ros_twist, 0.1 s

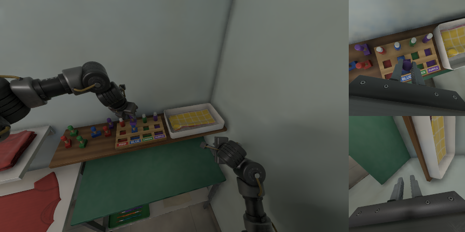R 534 -205 1085, 67 -4 -74, 74 -3 67, 18. L 646 219 1195, 43 -9 -90, -23 -97 -1, 22. Base. Head 0 41. Camera 134 1 1645, 75 0 -66, 0 -100 0

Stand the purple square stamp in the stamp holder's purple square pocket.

right_twist: {linear: {x: 0.000, y: 0.000, z: 0.000}, angular: {x: 0.00, y: 0.00, z: 0.00}}
right_gripper: {position: 0.018}
left_twist: {linear: {x: 0.038, y: -0.100, z: 0.001}, angular: {x: 0.00, y: -0.03, z: 0.11}}
left_gripper: {position: 0.016}
cmd_vel: {linear: {x: 0.000, y: 0.000}, angular: {z: 0.00}}
head: {pan: 0.00, tilt: 0.00}
